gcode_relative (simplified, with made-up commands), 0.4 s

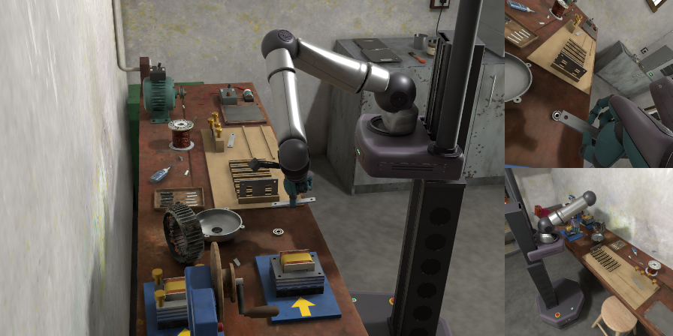R 335 198 132, -10 -1 -100, -5 -100 1, 7, tips 17 31 107, 20 61 108, 6 45 63, -10 43 56, -22 42 51. Base. Camera 387 1650 994, 4 -89 -46, -100 -5 2

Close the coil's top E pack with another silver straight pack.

G91 G1 X-37.0 Y93.9 Z-5.3 A2.8 B-3.9 C8.5 S0.0
